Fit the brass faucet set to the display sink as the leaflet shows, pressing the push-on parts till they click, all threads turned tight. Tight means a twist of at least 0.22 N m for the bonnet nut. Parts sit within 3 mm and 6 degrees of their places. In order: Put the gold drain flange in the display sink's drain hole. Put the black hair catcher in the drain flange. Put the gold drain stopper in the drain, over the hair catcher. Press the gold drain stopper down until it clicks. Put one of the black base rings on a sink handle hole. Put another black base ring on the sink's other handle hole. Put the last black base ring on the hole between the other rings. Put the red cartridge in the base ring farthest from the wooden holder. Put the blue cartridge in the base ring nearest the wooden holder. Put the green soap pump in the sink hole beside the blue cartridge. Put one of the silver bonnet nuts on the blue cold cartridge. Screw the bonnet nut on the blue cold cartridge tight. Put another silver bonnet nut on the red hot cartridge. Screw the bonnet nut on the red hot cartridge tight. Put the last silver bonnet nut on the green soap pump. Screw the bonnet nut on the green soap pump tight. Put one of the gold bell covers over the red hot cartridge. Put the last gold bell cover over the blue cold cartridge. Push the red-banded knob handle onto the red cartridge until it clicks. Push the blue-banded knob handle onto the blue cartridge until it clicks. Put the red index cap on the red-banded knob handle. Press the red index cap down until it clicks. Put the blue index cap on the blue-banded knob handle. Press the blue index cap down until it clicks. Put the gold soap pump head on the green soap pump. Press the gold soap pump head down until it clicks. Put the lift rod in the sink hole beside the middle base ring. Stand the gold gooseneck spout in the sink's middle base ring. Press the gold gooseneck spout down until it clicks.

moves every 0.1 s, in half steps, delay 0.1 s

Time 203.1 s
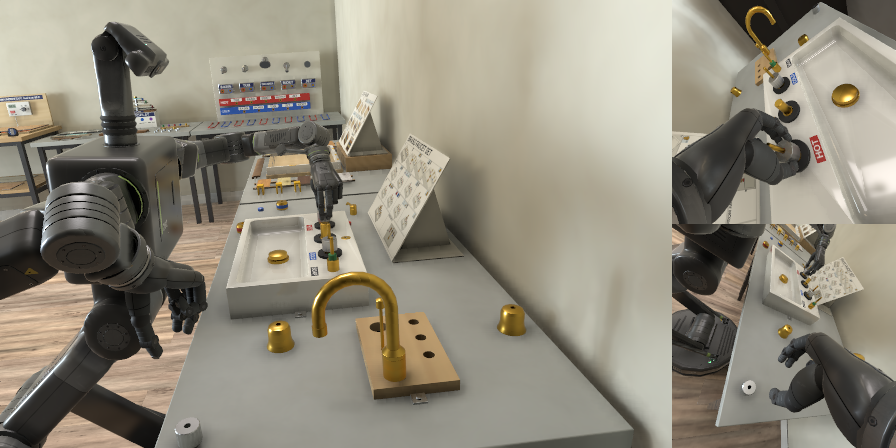C519 R437584389501600501530499595042t515518624i524576625m506576625r490540566l478539560e361559362 L484599563500600500482500598030t516476625i524432626m507431626r490459561l478461556e416562623

L503500501499610498500t500485496i499508498m500507498r500500498l500500498
L504500500500608500500t500499500i500501500m501500500l500500501
L504498500500570500500t500502500i500498500m501498500r500501501l500500501
L504498498502488499500t500502500i500498500m500498500r500500501l500500501e494494506
L500500500502424499500t498502500i500497500m500497500
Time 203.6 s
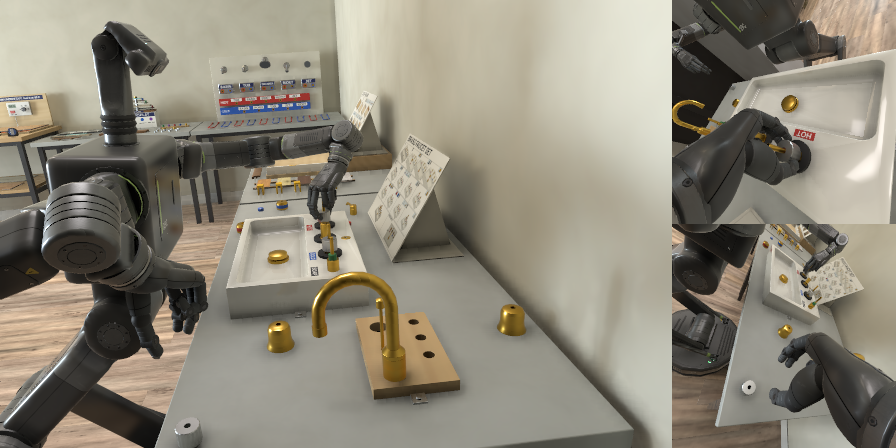C519 R437584389501600501530499595042t515518624i524576625m506576625r490540566l478539560e361559362 L484599563499600499565501576031t518477625i524431626m507431625r490460561l478461556e436564611

L497500504502396499500t499502500i500497500m500497500
L499500503500392500500t499504500i500496500m500497500
L501498502500390500500t500503500i500497500r500500501
L502498499500392500500t499501500r500500502l501500502e417476536
L502498499500394500500
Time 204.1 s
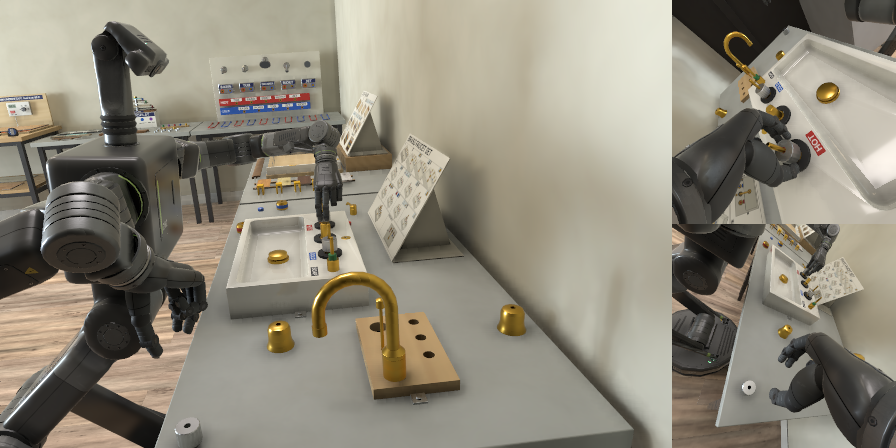C519 R437583389501600501530499595042t515518624i524576625m506576625r490540566l478539560e361559362 L484600563499600500488500599039t516481625i524426626m507426625r490460562l478461556e418562622

L502498499499398498500i499500500r500500502
L502498499499402498500r500500502l500500502
L502500499500406500500r500500502
L503500501500408500500
L503500501500406500500
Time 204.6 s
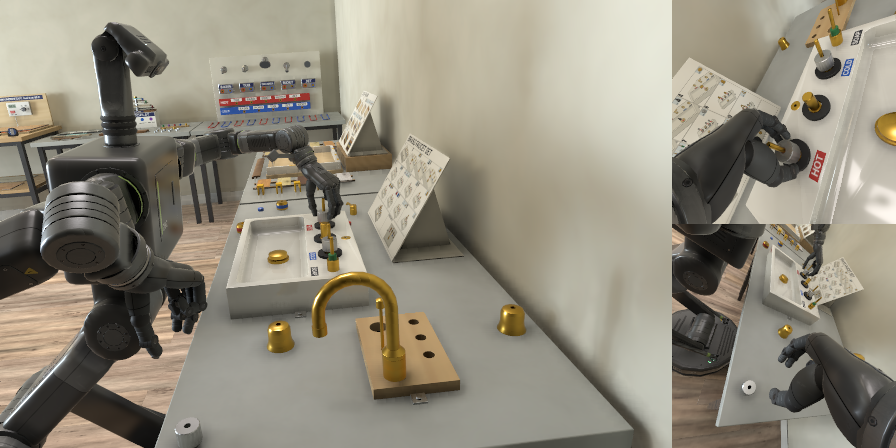C519 R437583389501600501530499595042t515518624i524576625m506576625r490540566l478539560e361559362 L484599562499600500415499552040t515481625i524426626m507426625r490460565l478461559e405558626

L503500501500402500500
L504498500500396500500t500498500i500502500m500501500
L504498500502394499500t500494500i500506500m500505500e595508464
L504500500503394501500
L504500503503452501500t500495500i500505500m500505500
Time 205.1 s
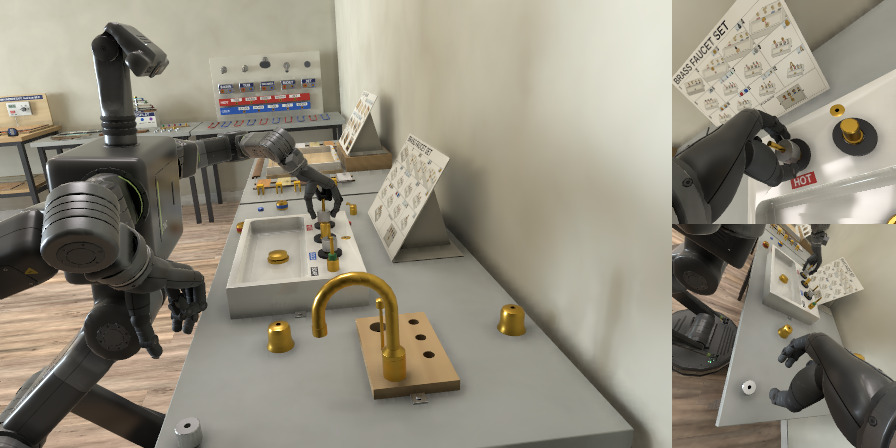C519 R437583389501600501530499595042t515518624i524576625m506576625r490540566l478539560e361559362 L484599562500600499405500468036t515479625i524428626m507428625r490460566l478461560e419560622

L501500502501534502500t500489497i500506498m499505498l501500499
L498500505499588503500t502473491i499512496m499511495r500500497l501500497
L498500505498606501500t503463485i498517494m499516493
L500500504499604498500t502464485r500500497
L502500504499600498500t501464484i497519494m500517493r500500497l501500498
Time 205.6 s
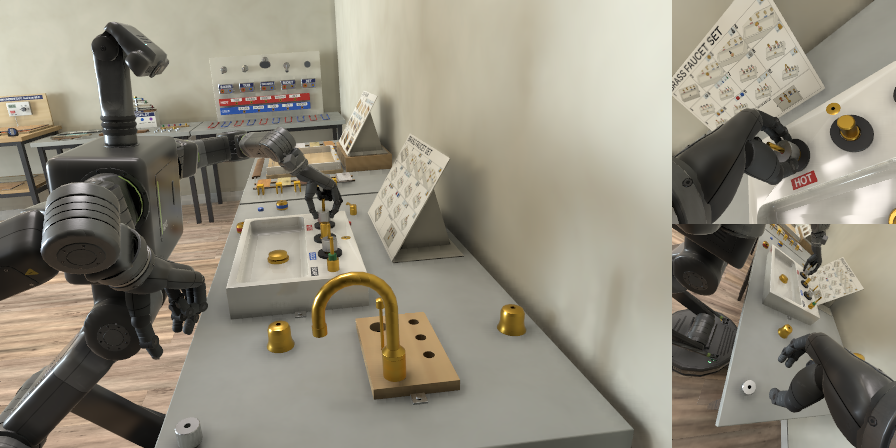C519 R437584389501600501530499595042t515518624i524576625m506576625r490540566l478539560e361559362 L484600562499600500400499492026t518474624i524433625m506431625r490460564l479461557e413560624

L505500504500594500500t499467486i497517494l501500498e466488512
L505498504498594501500t498471488i497515495m500515494r500500497l500500498
L505498504497596499500t497477492i498511497m500511496r500500497l500500498
L506500503497600499500t496483495i498508498m500508498l500500498
L506498503497602499500t495490497i499504499m501505499r500499497l500499498
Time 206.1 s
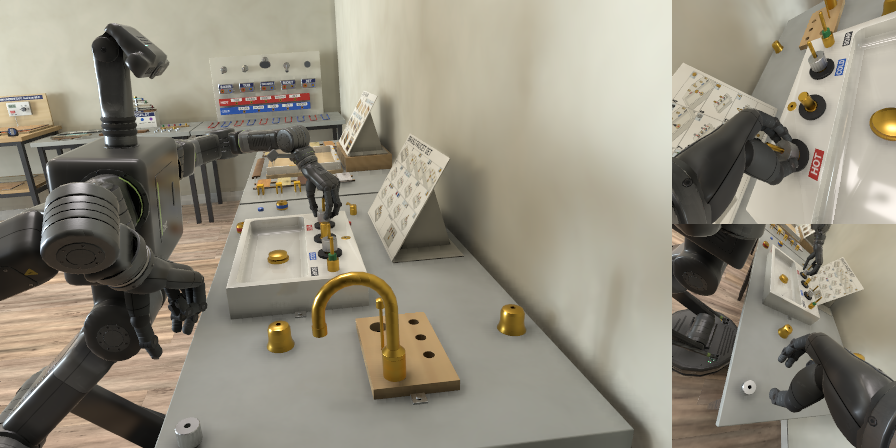C519 R437584389501600501530499595042t515518624i524576625m506576625r490540566l478539560e361559362 L483600562499600501429499570026t518473624i524433625m505431625r490460560l479461554e406558626

L506498503497604499500t494492498i499503499m501503499l500499498
L507500501497608499500t494493498i499503499
L507500501498610501500t495487497i499507499m501506498r499499499l500499499
L506498499498610501500t497486496i499507498m500507498e590504451
L506498499498608501500t499495499i500502500m500502500r500499500
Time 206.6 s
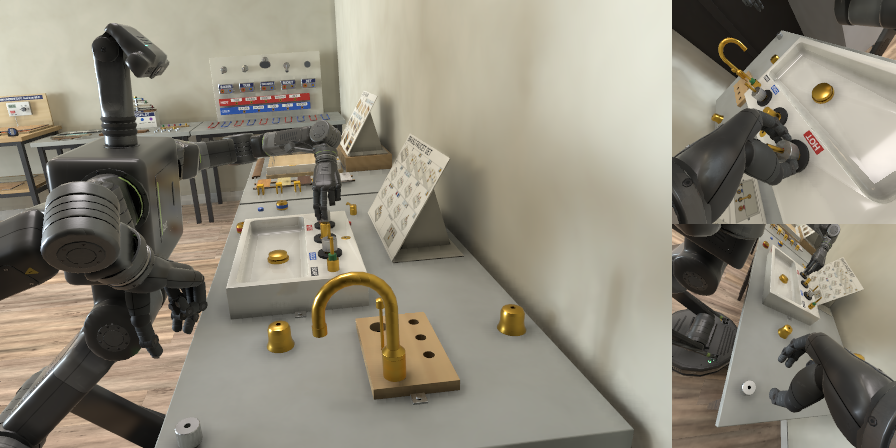C519 R437583389501600501530499595042t515518624i524576625m506576625r490540566l478539560e361559362 L483600563500600500514500599028t517474624i524432625m506430625r490459557l479459552e423563620

L507498496497594499500t501500500i500499500m500499500r501501500l500501501
L505498497500528500500t500502500i500498500m500498500
L504498498500452500500t499502500i500498500m500497500
L500498500500408500500t498502500i499498500m500497500e432494546
L498498501498398501500t499502500i499497500
